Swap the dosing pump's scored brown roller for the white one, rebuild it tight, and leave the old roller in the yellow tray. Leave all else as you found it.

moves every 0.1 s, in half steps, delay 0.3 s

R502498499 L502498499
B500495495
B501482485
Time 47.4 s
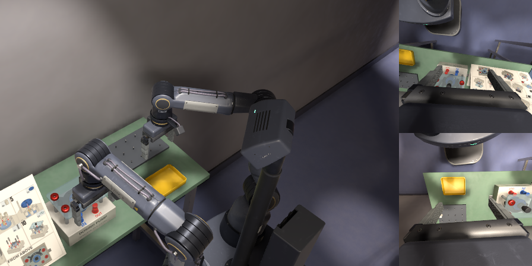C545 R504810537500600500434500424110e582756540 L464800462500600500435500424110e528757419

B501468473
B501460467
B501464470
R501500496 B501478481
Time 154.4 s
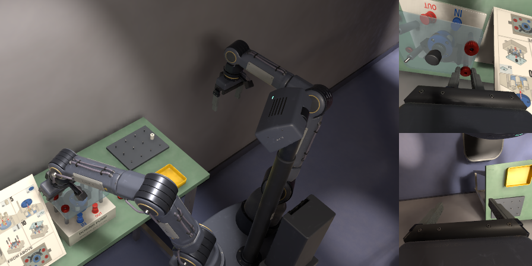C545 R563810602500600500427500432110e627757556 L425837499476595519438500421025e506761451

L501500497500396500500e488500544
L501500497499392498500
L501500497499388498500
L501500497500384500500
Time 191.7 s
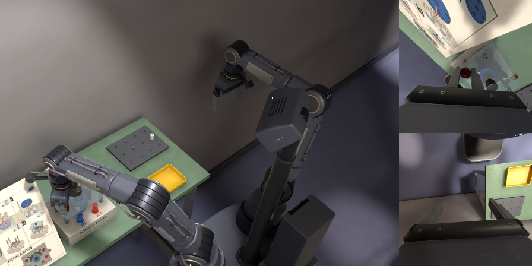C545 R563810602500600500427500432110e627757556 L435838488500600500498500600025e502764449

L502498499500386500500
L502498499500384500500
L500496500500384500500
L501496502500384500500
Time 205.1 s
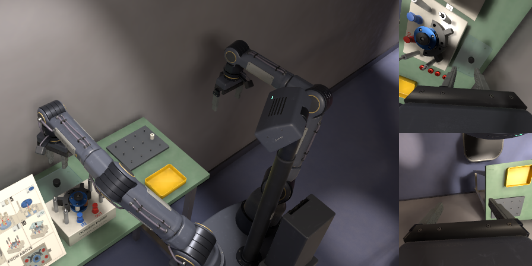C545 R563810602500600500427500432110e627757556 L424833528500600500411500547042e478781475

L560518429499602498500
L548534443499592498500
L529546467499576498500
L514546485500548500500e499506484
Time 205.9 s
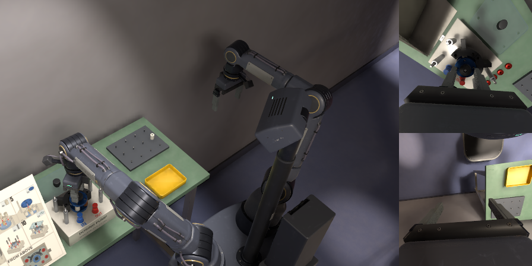C545 R563810602500600500427500432110e626757556 L442843506500600500518500598042e494769448

L502498499500500500468
hold
hold
hold
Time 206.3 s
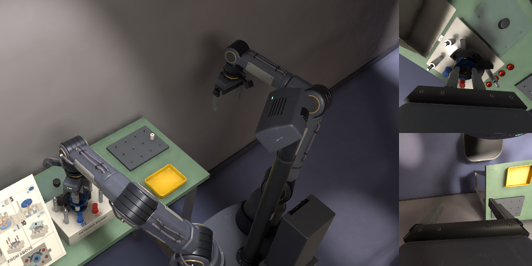C545 R563810602500600500427500432110e627757556 L442844506500600500517500599029e494769449

L501498497500452500500
L501498497500402500500
L501498497500384500500
L502498499500382500500
L502498499500386500500
L502498499500386500500
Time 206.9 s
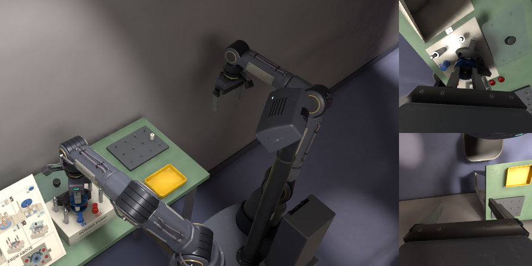C545 R563810602500600500427500432110e627757556 L443844506500600500460500591029e495767450

L502498499500386500500
L500498500500384500500
L500498500500382500500
L500498500500384500500
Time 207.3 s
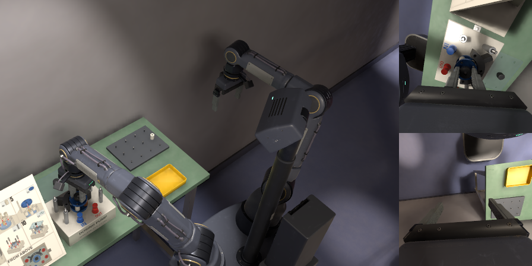C545 R563810602500600500427500432110e626757556 L443844505500600500404500529029e497766452

L500498500500384500500
L498498501500384500500
L498498501500384500500
L497498499500384500500e499498503
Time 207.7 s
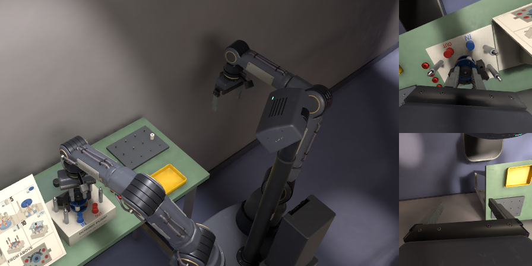C545 R563810602500600500427500432110e626757556 L443844506500600500417500444029e498765454

L497498499500382500500
L497498499500384500500
L497498499500386500500
L497498499500384500500
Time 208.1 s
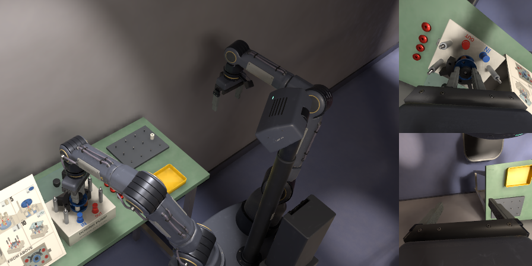C545 R563810602500600500427500432110e626757556 L443844506500600500491500400029e499764455

L497498497500384500500
L497498497498384501500
L499498496498386501500
L499498496498386501500
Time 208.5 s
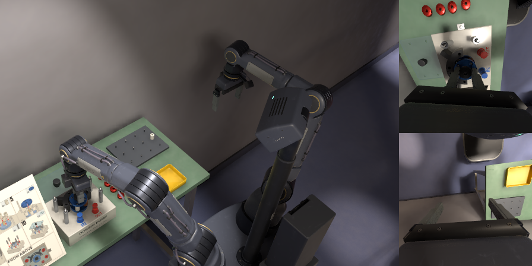C545 R563810602500600500427500432110e626757556 L443844506500600500571500429029e500763457

L499498496498384501500
L499498496500390500500
L499498496500434500500
hold
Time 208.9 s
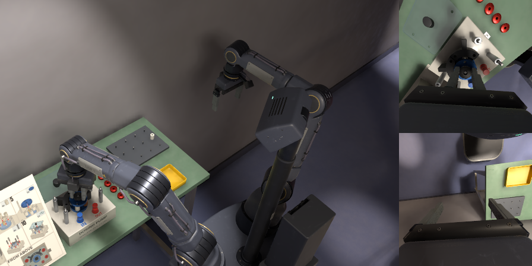C545 R563810602500600500427500432110e626757556 L443844506500600500600500510029e501762459

hold
L501498496499500498500
hold
hold
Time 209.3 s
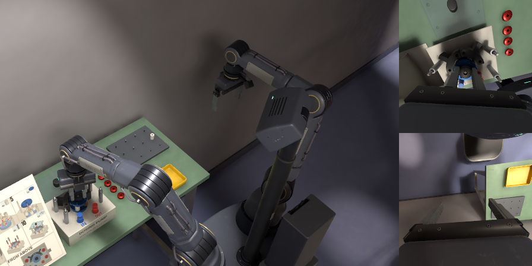C545 R563810602500600500427500432110e627757556 L443844506500600500592500538029e502762459

L501498496500500500510
L501498496500502500508
hold
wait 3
L502500499500508500500
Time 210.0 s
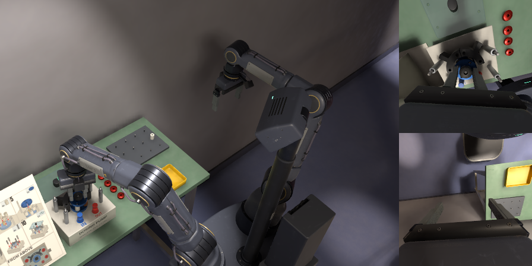C545 R563810602500600500427500432110e627757556 L443844505500600500592500538037e502762459

L502498499500548500500
L502498499500592500500e490506491
L502498499500614500500
L501500497500614500500
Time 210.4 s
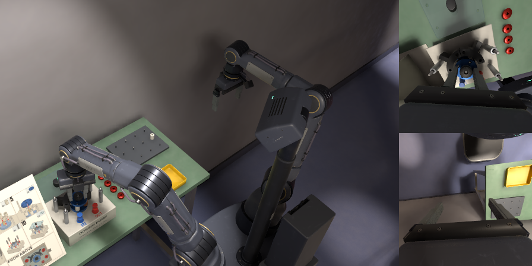C545 R563810602500600500427500432110e627757556 L443844506500600500597500524037e502762459

L502498499500618500500
L502500499500616500500
L502500499500614500500
L502498499500616500500
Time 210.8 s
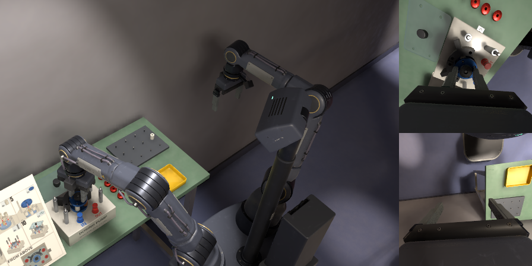C545 R563810602500600500427500432110e627757556 L443844506500600500580500440037e500763457

L502498499500614500500
L502498499500614500500
L502498499500618500500
L502498499501618502500
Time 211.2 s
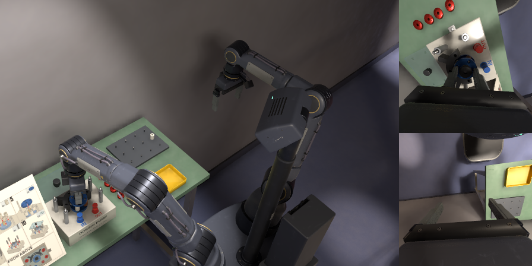C545 R563810602500600500427500432110e627757556 L443844506500600500507500400037e499764456

L501500497500614500500e492508488
L501498497500616500500
L499498498500616500500
L502498499500614500500
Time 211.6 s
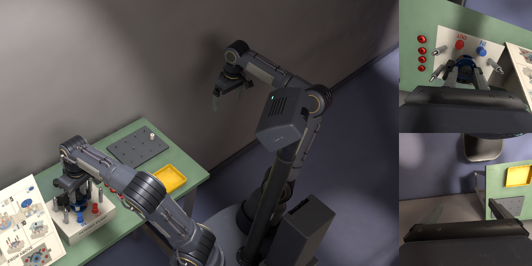C545 R563810602500600500427500432110e627757556 L443844506500600500428500431037e498765454

L504500499500618500500
L502498499500616500500
L502498499500616500500
L502498499500616500500
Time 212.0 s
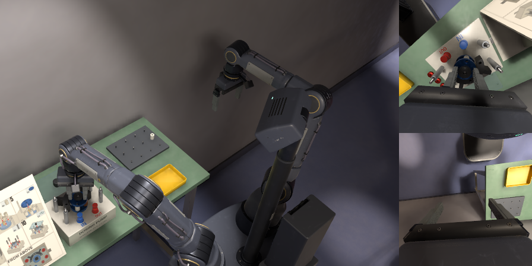C545 R563810602500600500427500432110e627757556 L443844506500600500401500512037e497766452

L502500499502614499500
L502500499502614499500e489508487
L502498499500616500500
L501498497501606502464
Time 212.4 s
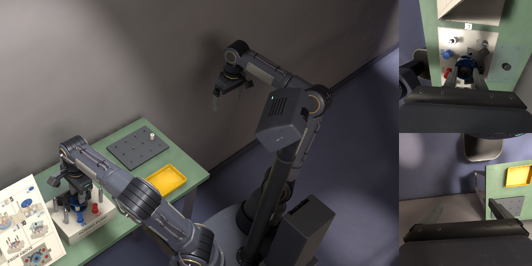C545 R563810602500600500427500432110e627757556 L443844506500600500446500584037e495767451

L502498499501568502500
L502498499500526500500
hold
L501498497500490500500
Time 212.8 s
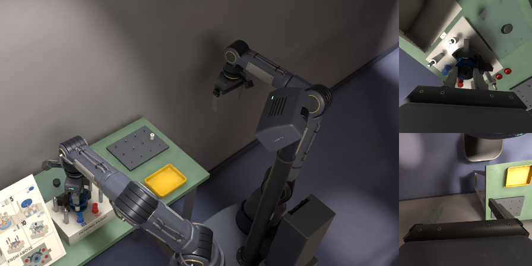C545 R563810602500600500427500432110e627757556 L442844506500600500515500599030e494768449

L501498497500450500500
L501498497500406500500
L501498497500388500500
L502498499500386500500
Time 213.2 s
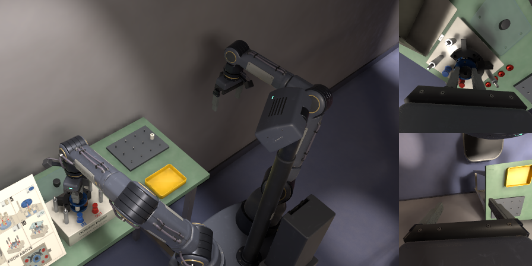C545 R563810602500600500427500432110e627757556 L443844506500600500502500600029e494768449

L502498499500384500500
L502498499500382500500
L502498499500384500500
L500498500500384500500
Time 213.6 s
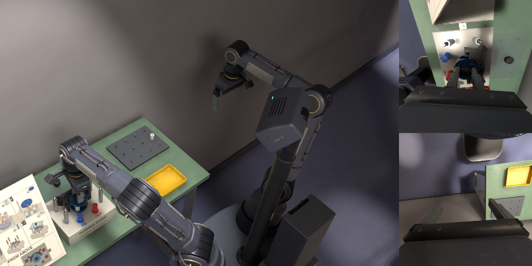C545 R563810602500600500427500432110e627757556 L443844506500600500425500566029e496766451

L500498500500384500500e499500504
L500498500500384500500
L500498500500384500500
L498498501500382500500
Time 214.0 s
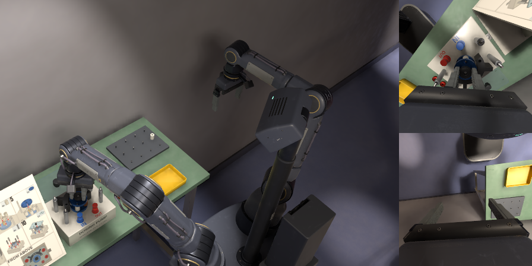C545 R563810602500600500427500432110e626757556 L443844505500600500401500484029e497765453

L498498501500386500500
L497498499500386500500
L497498499500384500500
L497498499500382500500
